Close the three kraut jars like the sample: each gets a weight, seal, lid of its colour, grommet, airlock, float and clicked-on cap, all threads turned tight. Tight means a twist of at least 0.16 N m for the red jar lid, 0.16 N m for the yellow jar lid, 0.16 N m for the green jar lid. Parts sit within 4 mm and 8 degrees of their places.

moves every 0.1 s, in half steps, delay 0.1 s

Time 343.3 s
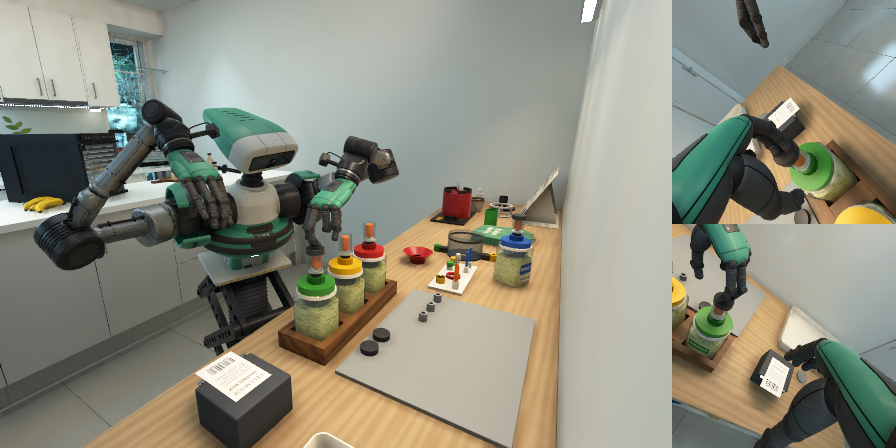C516 R431541420499600499580500440096t515488623i521606624m504606625r487607622l472604602e355554423 L487559435498600497569504573047t515485624i524423624m506423624r490460566l478461559e533529530

L504538499i500497502
hold
Lm501497502
L502536498i500496501m501497502
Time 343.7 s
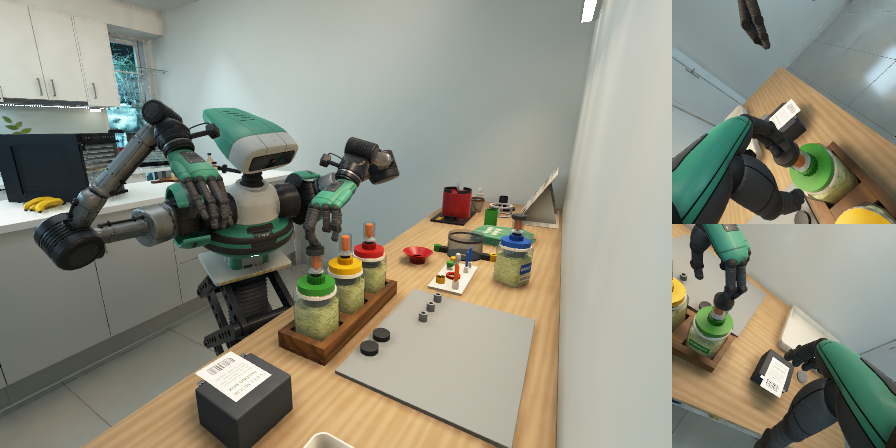C516 R430541420499600499580500440096t515488623i521606624m504606625r487607622l472604602e355554423 L487559435497600496569505573048t515485624i524423625m506422624r490460566l478461559e533530530

L502526498i500496501m501497502
L502510498
L502484498i500496501m501497502
L500456498e481472490
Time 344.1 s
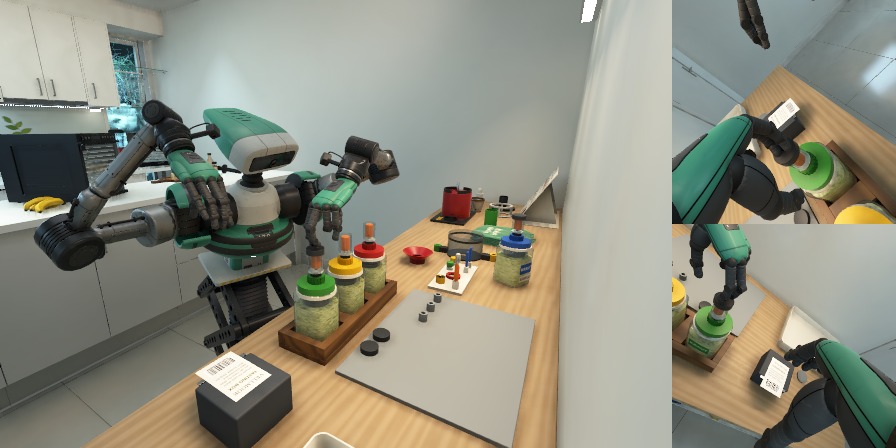C516 R431541419499600500580500440096t515488623i521606624m504606625r487607622l472604602e355555422 L488558435498600499569502572051t515485624i524420626m507420626r490460566l478461559e532529529

L498434500i500501500m500499500
L497434505m499501499
L498454502i500502499m499502499
L500470500
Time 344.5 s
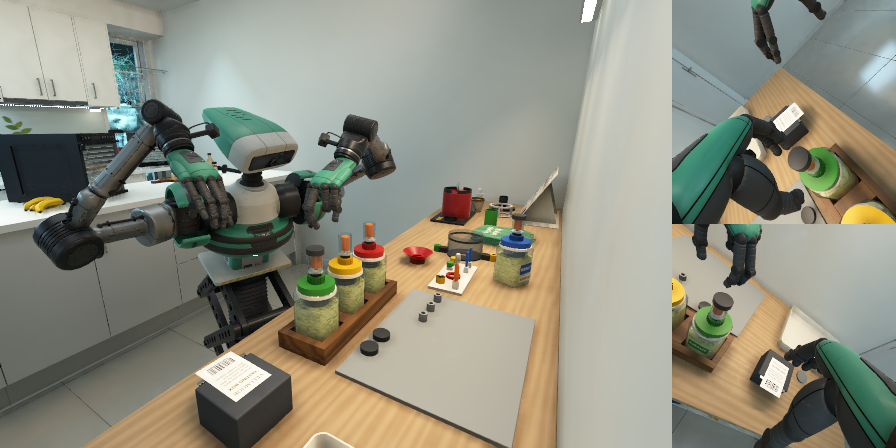C516 R431541420499600500580500440096t515488623i521606624m504606625r487607622l472604602e354554423 L488546435499600500569500572050t515485624i524421626m506420626r490460566l478461559e529524527

hold
L500496500
hold
hold
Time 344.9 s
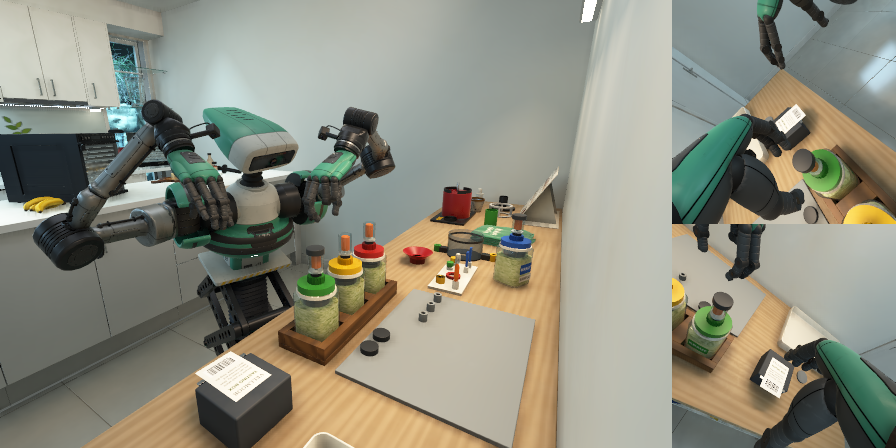C516 R431541419499600500580500440096t515488623i521606624m504606625r487607622l472604602e355554423 L488544435500600500569500572050t515485624i524421625m506421626r490460566l478461559e528523527

B500500499
B498503489
B494507471
B491511455
B489513449
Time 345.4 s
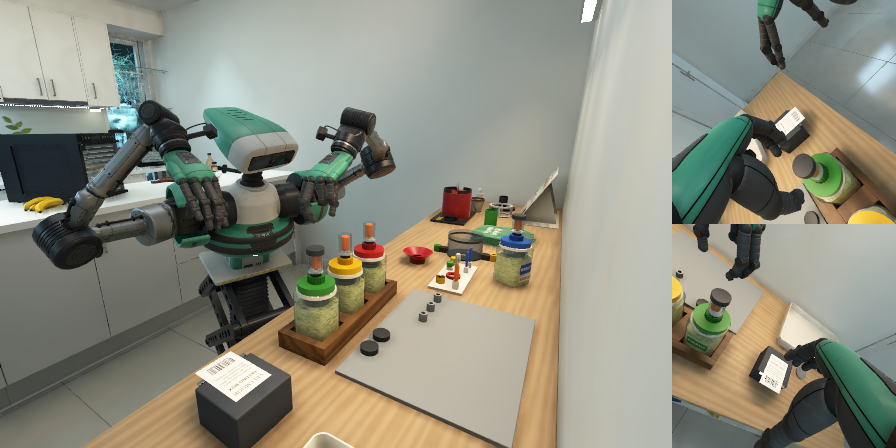C516 R425541420499600500576501435096t515488623i521606624m504606625r487607622l472604602e347554431 L483544433499600500573500568050t515485624i524421625m506421626r490460566l478461559e528523521

B490513453
B493509467
B498503485
hold
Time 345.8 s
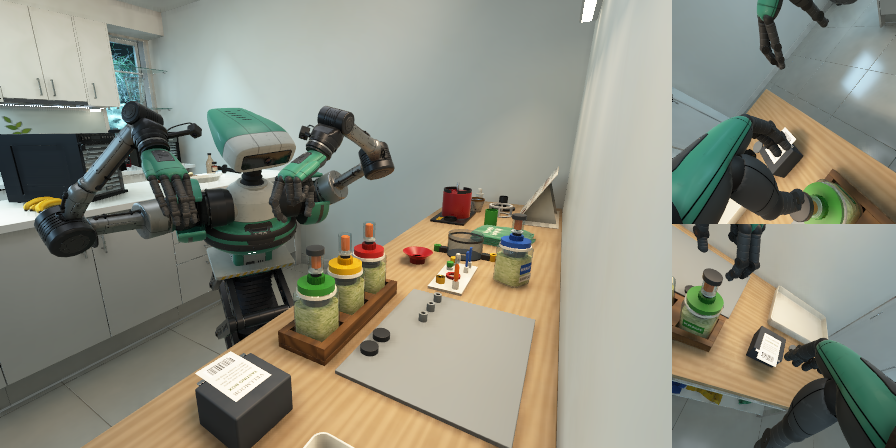C516 R412541427499600499568500427096t515488623i521606624m504606625r487607622l472604602e337554443 L471544433500600500581500559050t515485624i524421625m506421626r490460566l478461559e526523515

hold
hold
hold
hold
